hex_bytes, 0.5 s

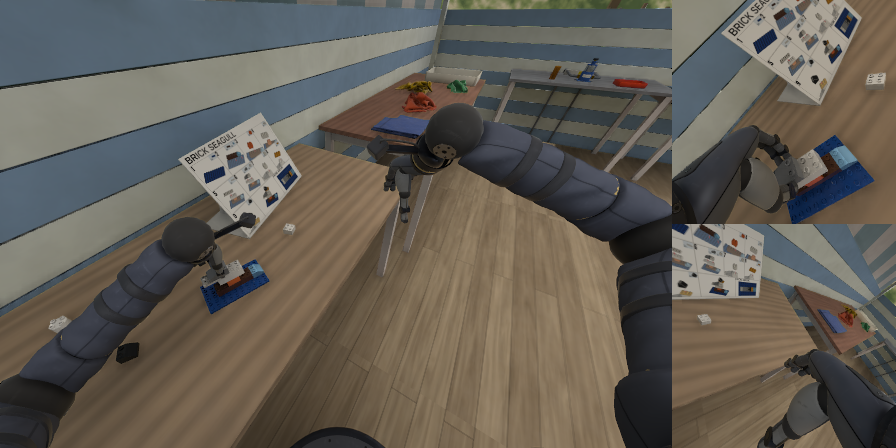R 138 319 433, 0 100 0, -11 0 99, 96, tips 15 -12 123, 21 106 124, 4 106 125, -13 107 122, -28 104 102. L -292 470 359, 0 100 0, 62 0 -79, 26, tips 15 -25 124, 24 -65 125, 6 -66 125, -10 -43 56, -22 -41 51. Base. Camera 561, 0 67 74, 100 0 0

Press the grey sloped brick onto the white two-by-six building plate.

8008008008008008000008008008008008008008008008008008008008008008007F07EC7EB800800800E2E800800800800800800800800800800800800800800800800800800
